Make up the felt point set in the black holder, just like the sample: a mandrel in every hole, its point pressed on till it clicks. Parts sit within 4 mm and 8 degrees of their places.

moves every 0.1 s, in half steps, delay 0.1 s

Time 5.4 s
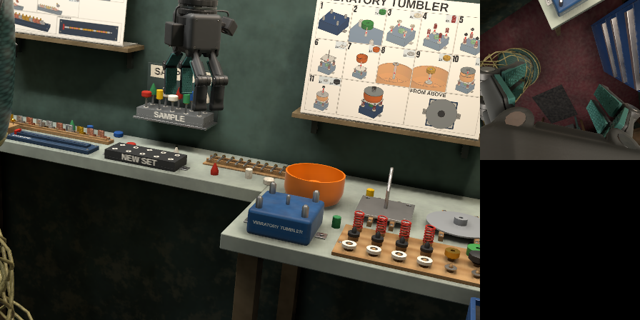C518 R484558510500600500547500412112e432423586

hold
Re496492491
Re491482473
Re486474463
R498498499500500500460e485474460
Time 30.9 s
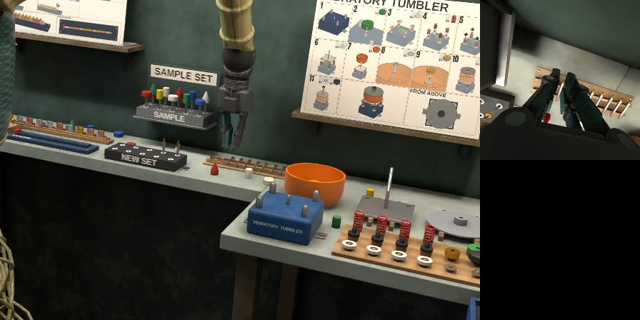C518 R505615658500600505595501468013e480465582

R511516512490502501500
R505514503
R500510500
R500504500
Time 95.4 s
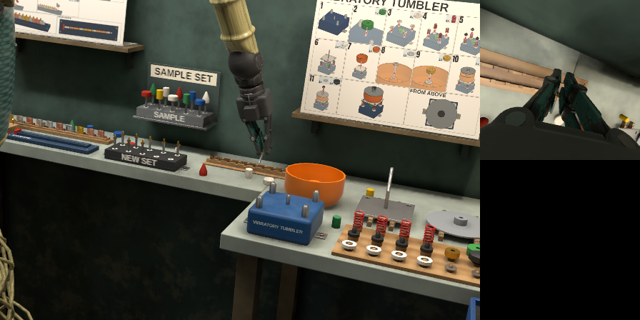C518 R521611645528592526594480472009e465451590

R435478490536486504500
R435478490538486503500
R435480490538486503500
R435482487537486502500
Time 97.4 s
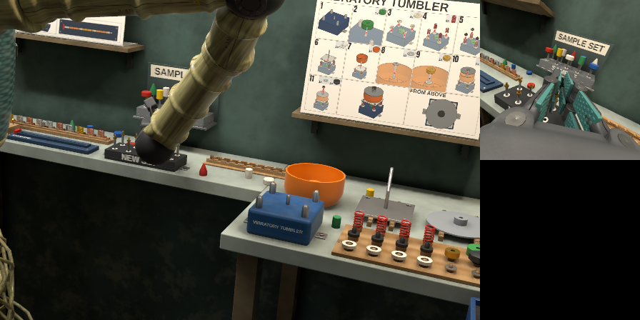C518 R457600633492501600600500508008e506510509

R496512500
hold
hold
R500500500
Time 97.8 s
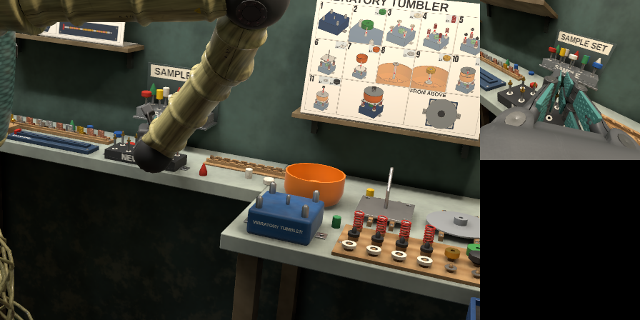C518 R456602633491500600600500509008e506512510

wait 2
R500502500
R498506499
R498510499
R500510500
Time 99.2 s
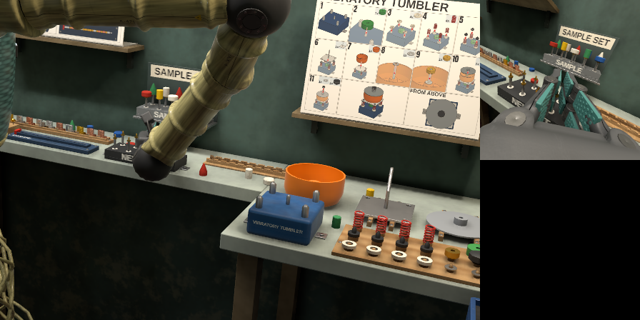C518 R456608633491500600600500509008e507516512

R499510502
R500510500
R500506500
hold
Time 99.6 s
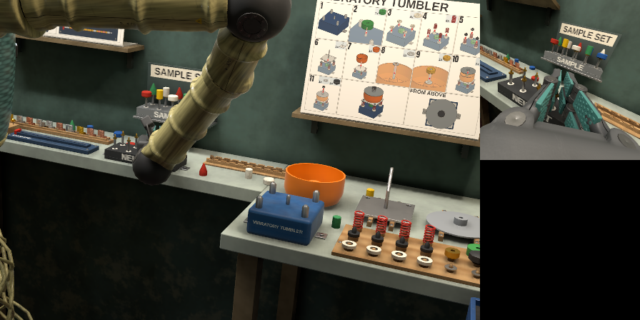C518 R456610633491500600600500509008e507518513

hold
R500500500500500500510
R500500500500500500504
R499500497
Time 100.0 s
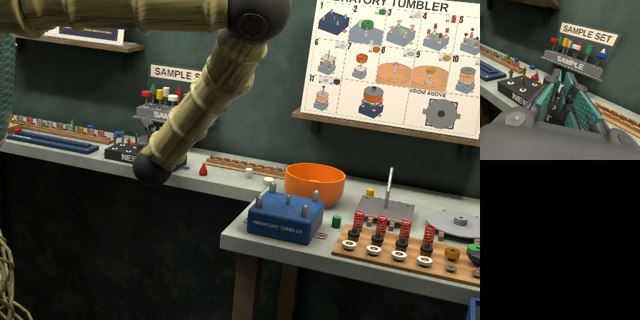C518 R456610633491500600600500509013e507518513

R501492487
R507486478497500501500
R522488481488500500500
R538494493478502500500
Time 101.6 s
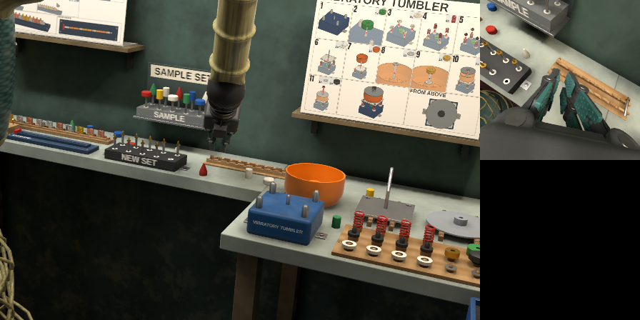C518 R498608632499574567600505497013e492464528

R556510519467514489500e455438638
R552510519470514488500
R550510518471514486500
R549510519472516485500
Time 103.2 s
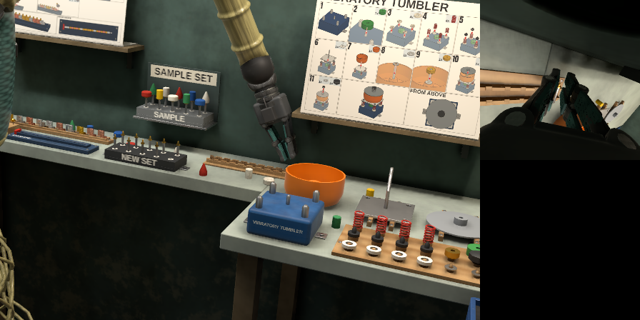C518 R542617647544589485584454471013e460468613

R506514499e510514499
R503506499498500499500e504506500
R500500500
hold
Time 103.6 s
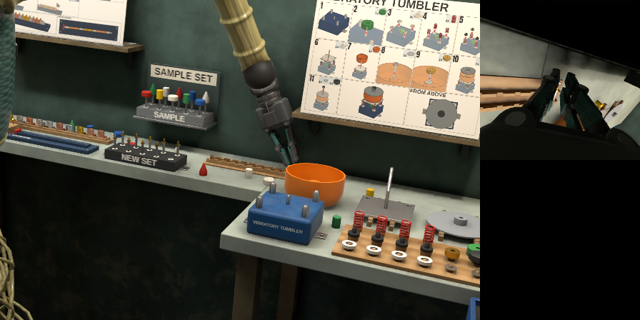C518 R543619647544588484583453471013e461470613

hold
hold
R504508498
R508518498
R509520496
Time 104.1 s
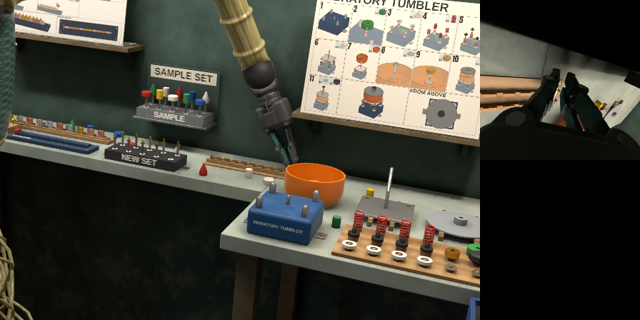C518 R543620647544588484583453471013e462472614

R509516496
hold
hold
R500500500500500500487
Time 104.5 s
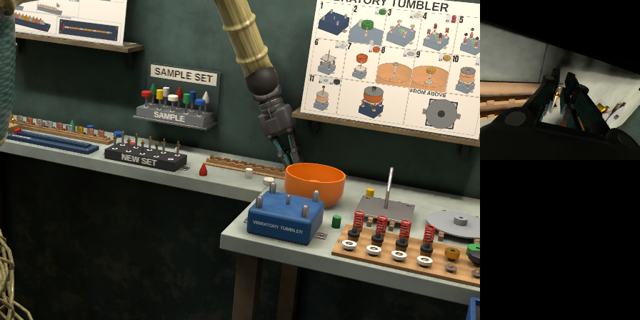C518 R545623646544588484583453471013e463474614

hold
hold
hold
hold
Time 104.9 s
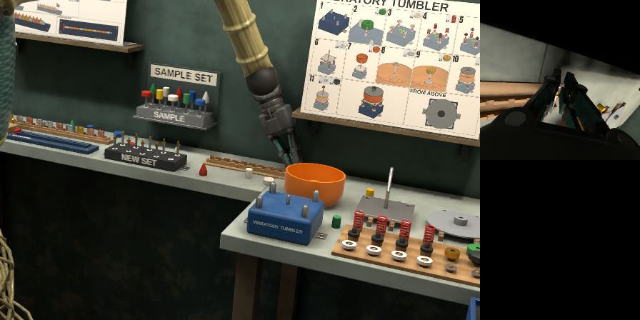C518 R545623646544588484584453471009e463474614

hold
R494486501
R489474502503500499500
R478468500508496503500
R469472497514492504500
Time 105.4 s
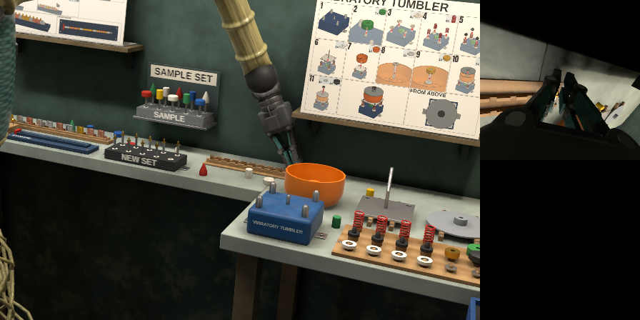C518 R543619647544588486584453471009e461469612

R461476494522488507500
R453480492528486508500
R449480491531484510500
R447480490533484511500
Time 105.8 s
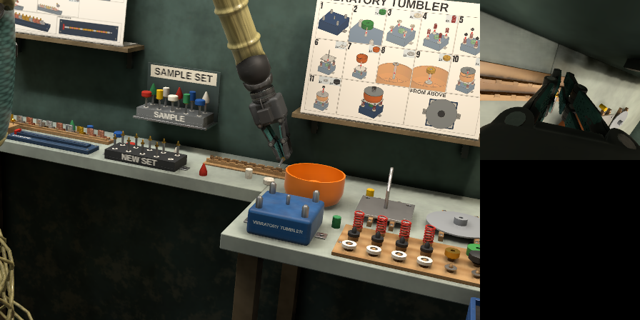C518 R534615645541591505588462472009e459458606

R448480488533484511500
R448482488533484511500
R447480490533484511500
R447480490533482511500e533476426
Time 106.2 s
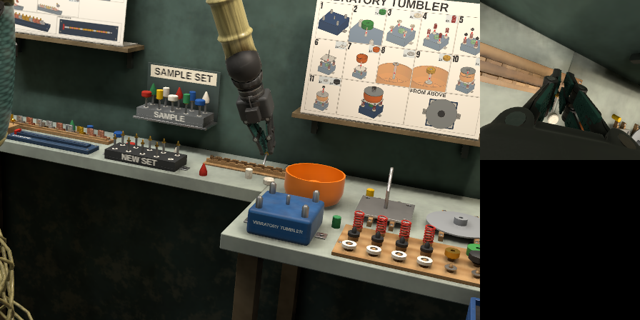C518 R523610643531590531594476475009e460450597

R450480489533482511500e538482422
R448482488533484511500
R446482487534484510500
R445484489534484510500
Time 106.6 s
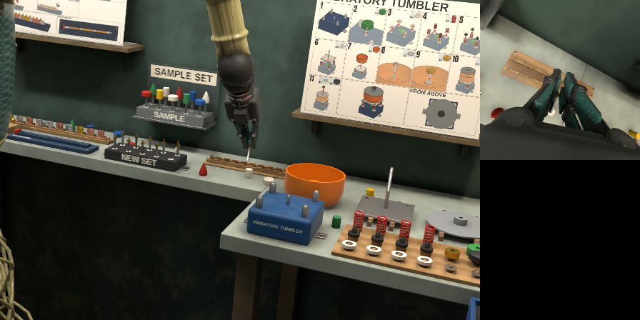C518 R512606640520581555598488482009e466447583

R444484488535486508500
R445486486536486506500
R442490487537486505500
R441492489537488505500
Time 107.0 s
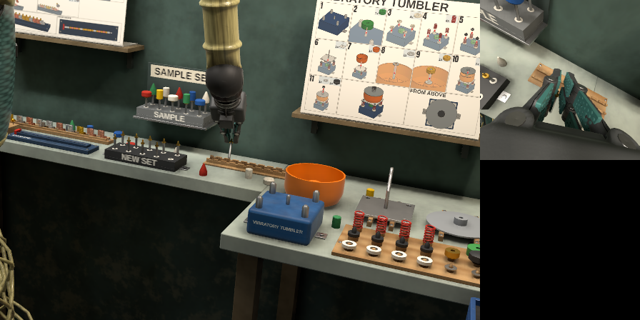C518 R500603637509566575600497491009e476450568

R441494489537490502500
R440496486538490500500
R440496486538490500500
R440496486538490503500
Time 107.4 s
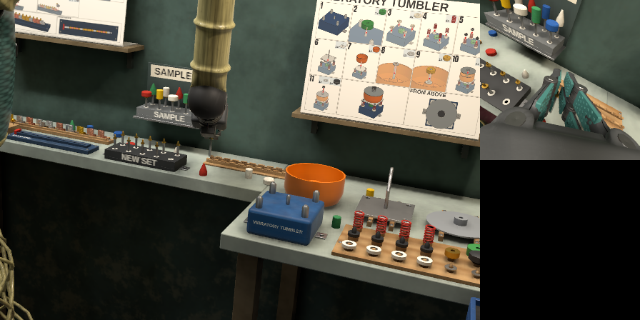C518 R487601635503544590600499497009e487460556

R440496486538490503500
R441496484538492500500
R443496485536492499500
R446498487533492500500
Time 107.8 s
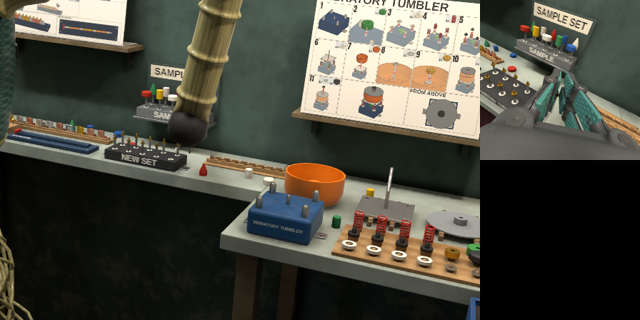C518 R474600631496518598600500504009e497476547

R459502490525492502500
R472506492518494502500
R484512495512498500500
R494516498
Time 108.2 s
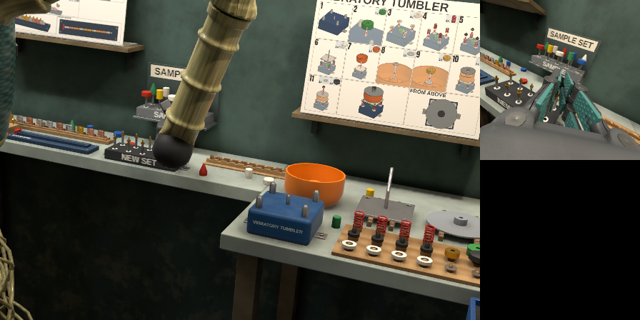C518 R466600629492501600600500508009e502488544

R497512501
hold
hold
hold
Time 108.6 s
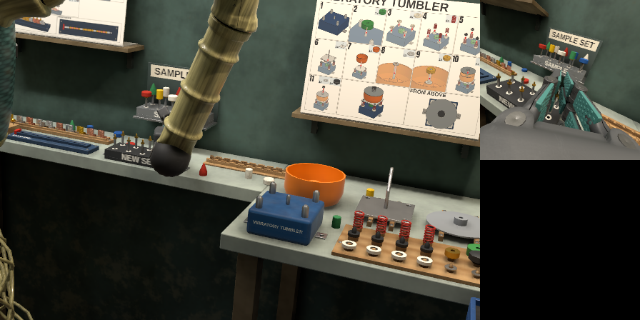C518 R466602629492500600600500508009e502490544

R500500500
hold
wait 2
R500504500
R500508500
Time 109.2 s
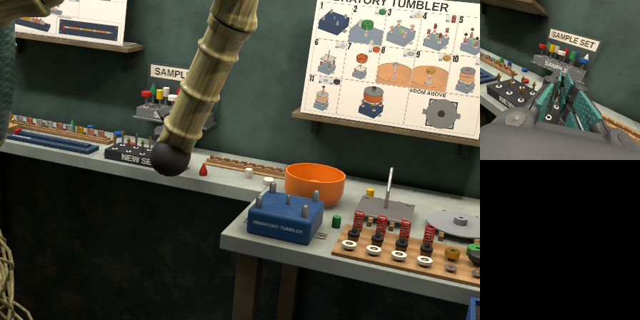C518 R466603629492500600600500508009e502490544

R499510502
R499510502
R500510500
R500510500
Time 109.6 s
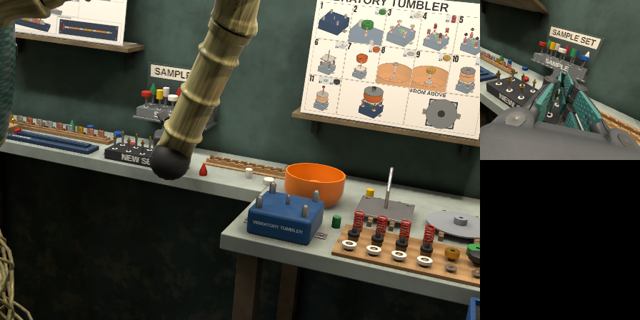C518 R466605629492500600600500508009e503492545

R500510500
R500510500
R499510502
R499510502
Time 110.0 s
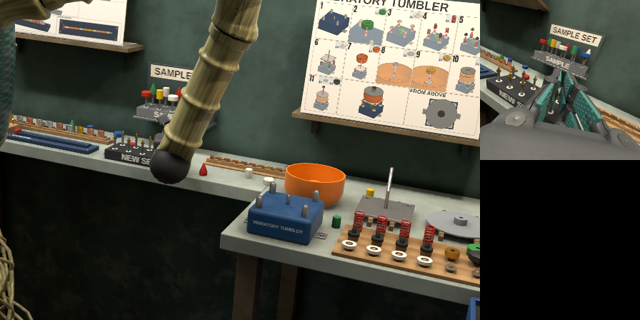C518 R466607629492500600600500508009e504495545

R500508500
R500508500
R500510500
R500510500
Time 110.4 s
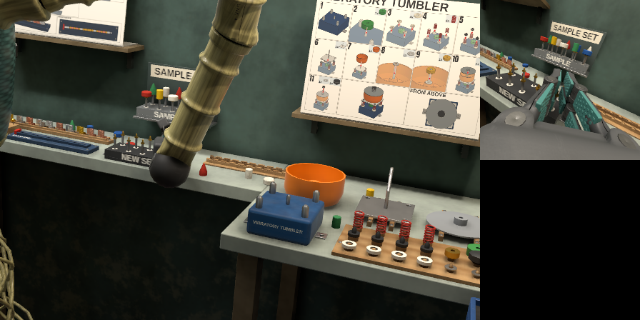C518 R466609629492500600600500508009e504497546

hold
hold
hold
R500500500500500500510
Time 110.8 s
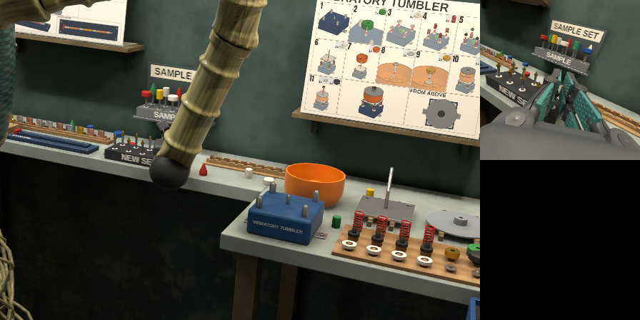C518 R466610629492500600600500508009e504498546

R500500500500500500504
R500494493
R500484481
R493474481497500501500
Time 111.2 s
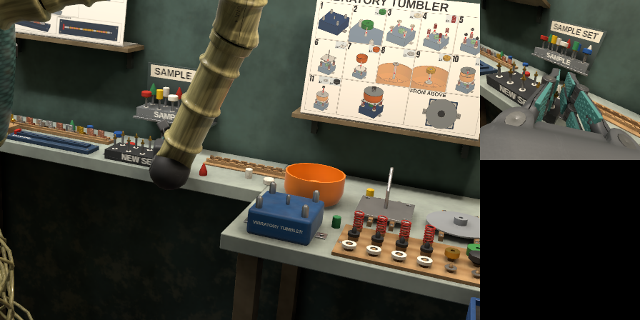C518 R466609627492500600600500508013e504496544

R483470494493502500500
R467466519483506501500
R445462546475510503500
R429462564469512504521
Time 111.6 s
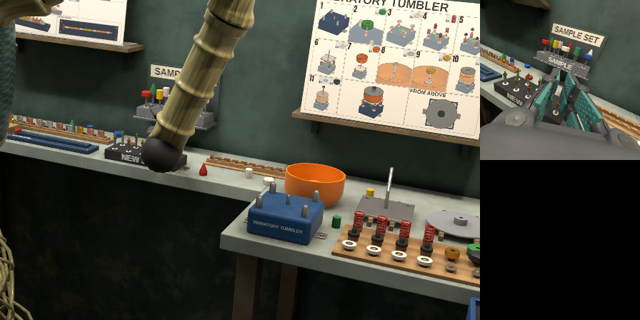C518 R460602630496511599600502504013e500484548

R421466568466514505500
R420476570466512505500
R417488571469512504500
R416498572472512503500
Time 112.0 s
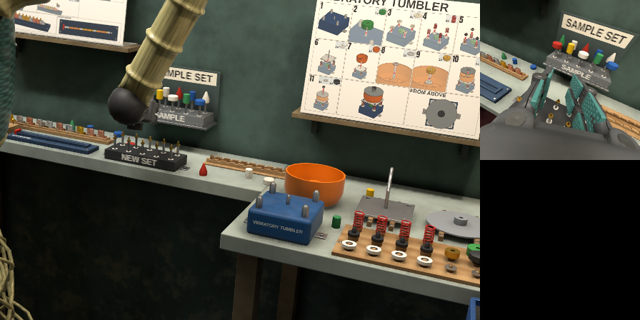C518 R442596646505535594600505493034e487468570

R417510571472510503500e415458633
R417516571475510503500e408464631
R417518571476510504500
R420518570476508504500
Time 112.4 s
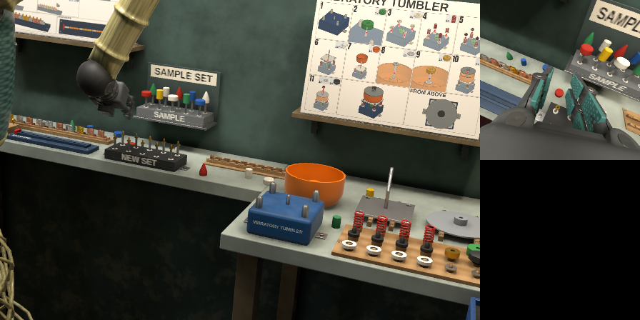C518 R424600661511552585599505484034e468461597

R420516570477508502500e417484587
R417518571477510502500e454512561
R419518572476510504500e484534544
R422518571476510504500e493544541
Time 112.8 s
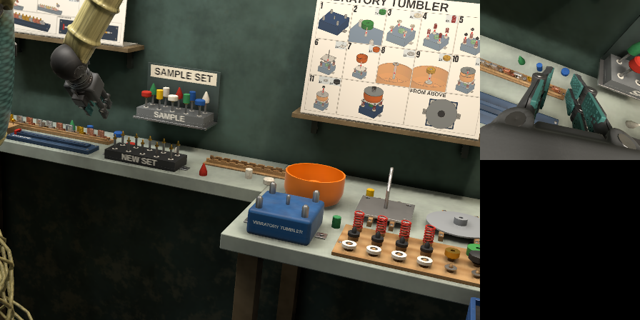C518 R406604676515566574597504477034e456463612

R417518571476508504500e495556544
R418518569476508504500e501568543
R423518565479508503500e509582541
R440516554482506503500e514588535
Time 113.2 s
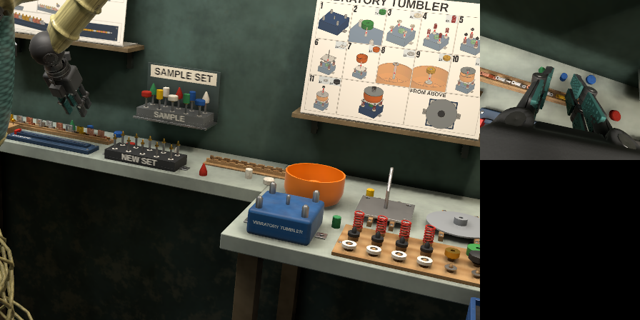C518 R389608691518578560595501470034e456477622

R459514538489504502500e519576522
R479514525494502501500e519562512
R492514516e518550505
R501512510500500500500e516534501
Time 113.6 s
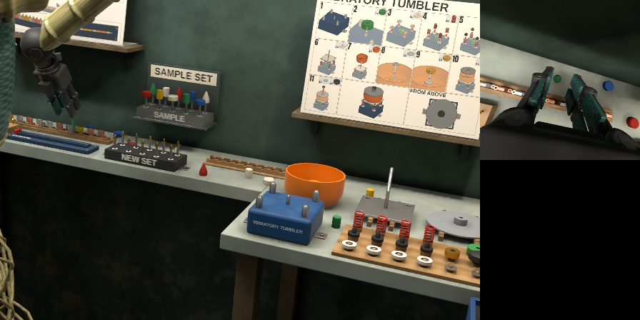C518 R383611698519582554595500468034e459491626

hold
hold
hold
hold
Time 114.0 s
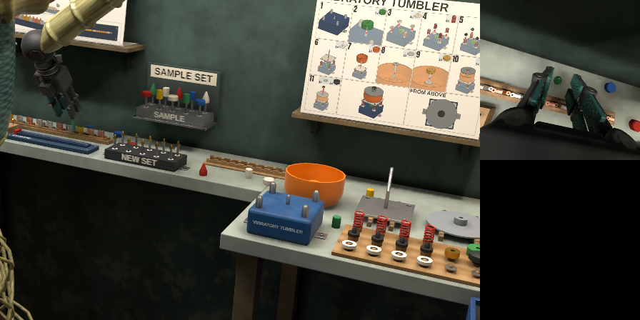C518 R383612698519582554595500468034e460493626

R500500500
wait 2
R502508511e517532496
R508520521e527560496
R511528524e523558498
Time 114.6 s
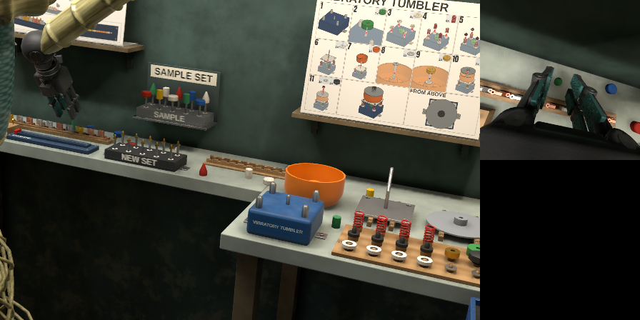C518 R384614700519582554595500467034e463499625

R508530521e520560498
R504530519500500500500e522570495
R504530519e513556499
R506524516
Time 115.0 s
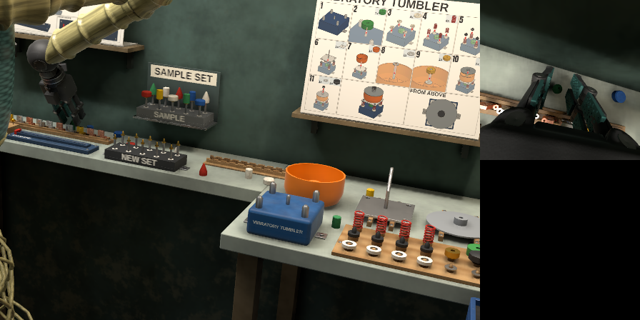C518 R385620705519582554595500467034e466512625

R502516511
R500508504
hold
R503500499
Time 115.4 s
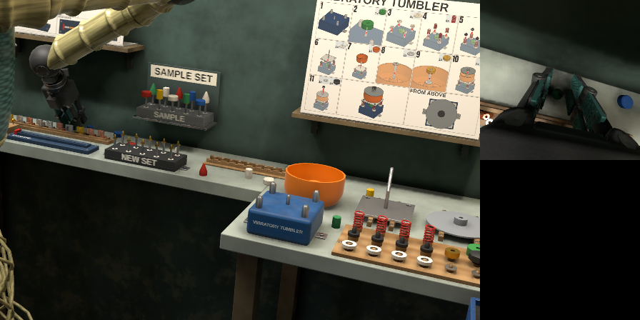C518 R386622707519582554595500467034e466513626

R500500500500500500466
hold
hold
hold
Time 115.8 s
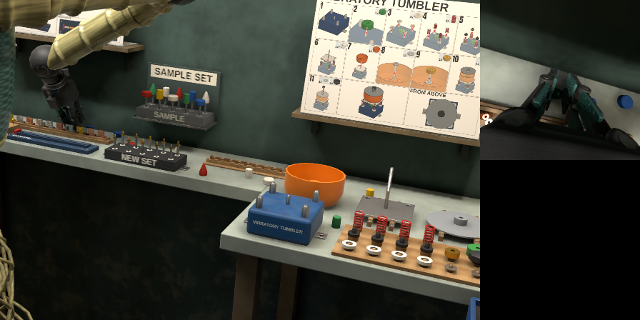C518 R386622707519582554595500467015e466513626

R501496498
R498482489
R492468479
R489456469e507472488
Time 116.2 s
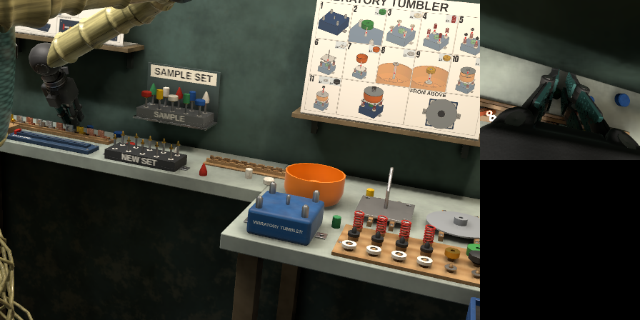C518 R385619704519582554595500467015e466510625

R492450464e515468481
R516456456e526466467
R540468447e542466449
R563472438e558466428
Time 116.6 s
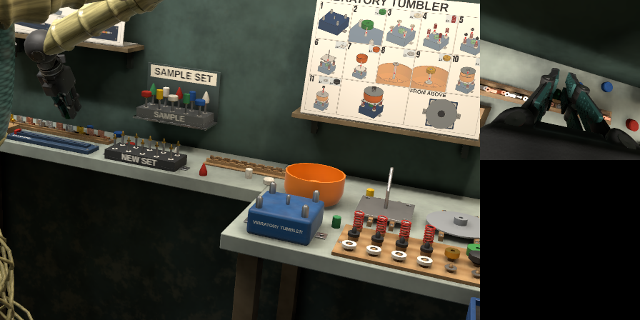C518 R388610695519582554595500467015e472503618

R576476432e560466417
R580476430e561464408
R581476428e558464402
R578478429e554466397
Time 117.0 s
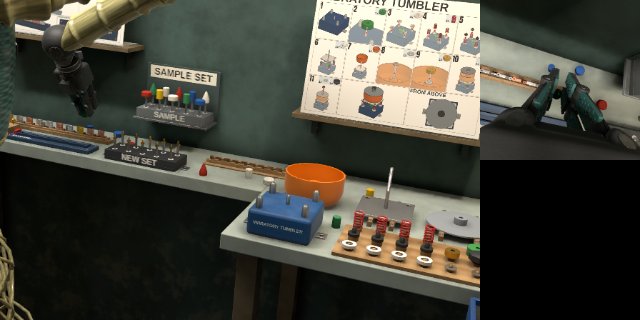C518 R405604680519582554595500468015e485496598

R580478430e546464394
R580476430e543464388
R579476432e538464384
R571480436e529470391
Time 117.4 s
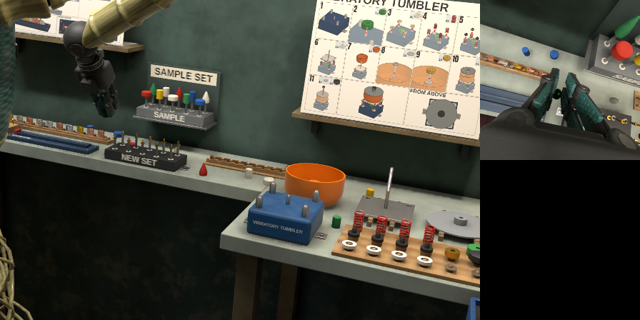C518 R423599665519582554595500468015e495489574

R560488446
R538510467
R515532488
R503536499
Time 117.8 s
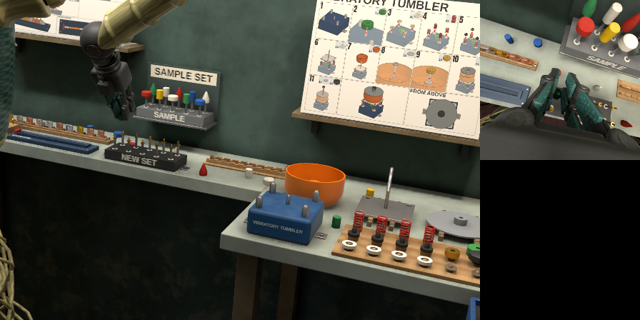C518 R431601657519582554595500468015e499488561

R499524502
R499510502
hold
hold
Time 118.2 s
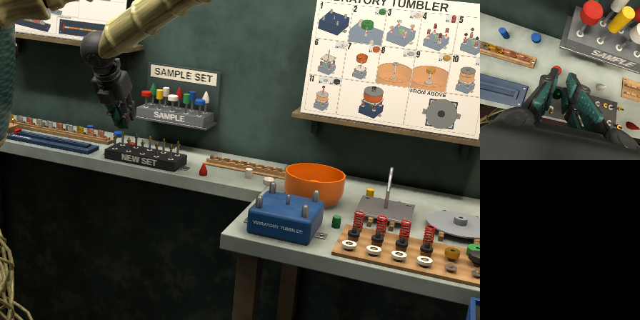C518 R431604657519582554595500467017e499491563

R500500500
hold
hold
hold
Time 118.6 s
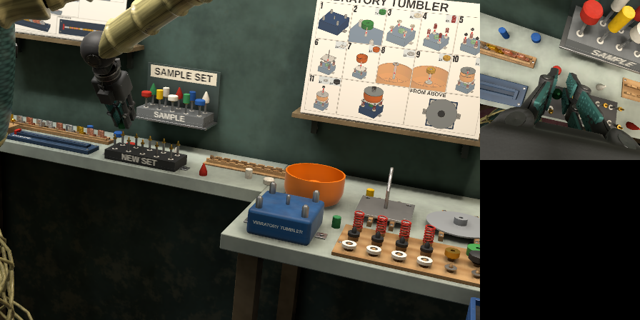C518 R432604657519582554595500467018e499491563

hold
R499502502
R501504503e507512497
R502508504e506514499
R502510501
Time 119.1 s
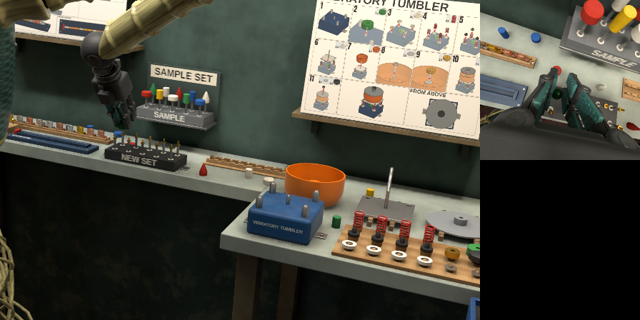C518 R432605657519582554595500467018e500493563

R499510502
R499508502
R500508500
R500508500
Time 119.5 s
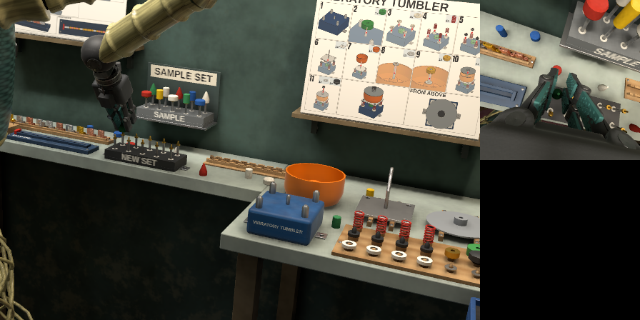C518 R432607657519582554595500467018e500495563

R500508500
R500510500
R500508500
hold
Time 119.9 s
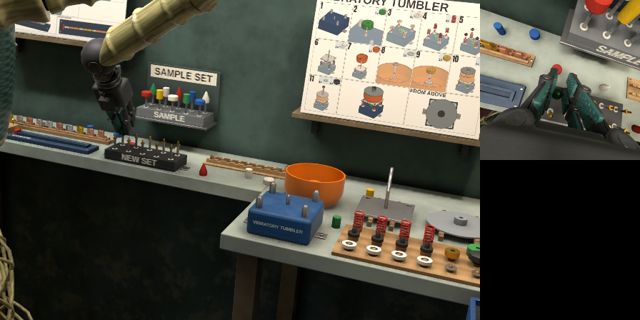C518 R432609657519582554595500467018e500496564

hold
R500500500
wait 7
R500500500500500500510
R500500500500500500505
